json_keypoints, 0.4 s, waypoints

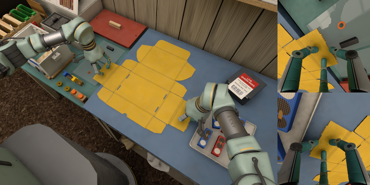R 572 -233 819, 0 17 -98, -3 98 17, 34, tips 0 -24 147, 22 12 147, -21 12 147. L 556 241 818, 0 -18 -98, -3 98 -18, 34, tips 0 25 146, 22 -13 147, -22 -12 147. Base. Camera 265 -237 1524, 35 31 -88, 58 -81 -5
{"right": {"points": [572.3, -253.5, 937.1, 572.8, -259.0, 814.3, 571.0, -206.3, 823.6], "thumb": [0.0, -24.4, 146.5], "index": [21.8, 12.4, 146.7], "middle": [-21.5, 12.4, 146.7]}, "left": {"points": [555.6, 261.8, 935.8, 555.1, 267.3, 812.9, 556.7, 214.2, 822.4], "thumb": [0.0, 24.9, 146.5], "index": [21.8, -12.5, 146.8], "middle": [-21.6, -12.4, 146.7]}, "base": [0.0, 0.0, 0.000]}

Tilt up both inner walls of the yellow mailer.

{"right": {"points": [572.0, -244.5, 941.5, 572.4, -250.0, 818.6, 570.6, -197.0, 828.0], "thumb": [0.0, -25.4, 146.5], "index": [22.1, 12.4, 146.4], "middle": [-21.8, 12.8, 146.4]}, "left": {"points": [556.0, 252.0, 940.8, 555.7, 257.5, 817.9, 557.3, 204.2, 827.4], "thumb": [0.0, 25.1, 146.5], "index": [22.1, -12.5, 147.0], "middle": [-22.1, -12.2, 147.1]}, "base": [-0.5, 0.6, 0.000]}
